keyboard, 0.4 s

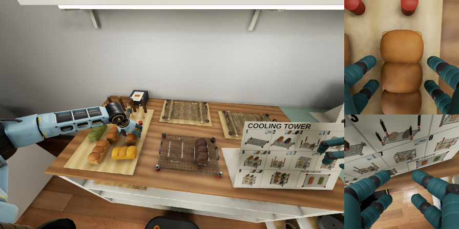R 509 349 165, 6 99 16, 95 0 -31, 27, tips 19 -22 131, 19 21 131, -19 21 131, -19 -21 131. L -226 533 402, 3 96 28, 99 0 -10, 64, tips 19 40 131, 19 -40 131, -19 -40 131, -19 40 131. Base. Head 6 44. Camera 1431, 0 69 72, 100 0 0

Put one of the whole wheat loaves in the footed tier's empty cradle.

R> x1 L> a1 f2 x2 thumb 0 -2 0 index 0 3 0 middle 0 3 0 ring 0 -3 0
